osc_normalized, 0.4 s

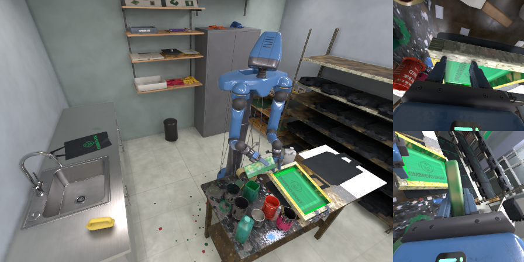R 498 -213 338, 67 61 -43, 67 -24 71, 26. L 438 1 147, 30 0 -95, -1 100 0, 55. Base. Camera 1187 -1057 1260, -76 33 -56, 39 92 2

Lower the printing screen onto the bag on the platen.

[0.000, 0.000, 0.000, 0.000, 0.000, 0.000, 1.00, -0.078, -0.002, -0.366, 0.003, 0.106, -0.005, -0.18, 0.000, 0.000, 0.000]
